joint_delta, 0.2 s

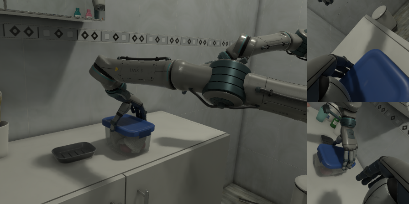R joints 127 24 74 105 -83 -58 75, 523 107 994, 18 11 -98, 82 53 21, 70, tips 15 5 122, 21 90 123, 4 90 123, -13 91 120, -28 91 104. L joints 106 32 50 32 15 -104 -73, 664 288 886, 16 -3 -99, 7 100 -2, 93, tips 14 20 117, 22 -114 113, 4 -113 119, -12 -114 114, -28 -103 98. Torso joints 675. Camera 107 865 1167, 60 -76 -24, -77 -63 6

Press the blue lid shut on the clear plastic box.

R500500500500500500500499t500500500i500500500m500500500r500500500l500500500 L502501500502499501500500t501506497i499495496m500494495r500494496l500492493
